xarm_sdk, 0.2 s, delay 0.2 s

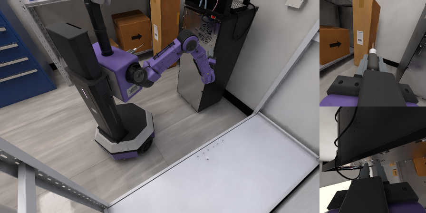R 599 -401 738, 84 40 38, 19 44 -88, 23. L 488 300 558, 100 0 0, 0 -100 -5, 29. Base. Camera -403 -727 1312, 51 41 -76, 60 -80 -3
right.set_servo_cartesian([598.8, -400.8, 737.6, -66.8, 17.0, -57.4])
right.set_gripper_position(207)
left.set_servo_cartesian([487.9, 300.0, 558.3, -89.0, -87.1, -90.8])
left.set_gripper_position(265)
base.move(0.0, 0.0, 0.0)

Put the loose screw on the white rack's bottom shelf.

right.set_servo_cartesian([616.7, -391.7, 746.0, -66.9, 17.1, -57.6])
left.set_servo_cartesian([487.8, 299.8, 558.8, -86.4, -87.1, -93.5])
left.set_gripper_position(178)
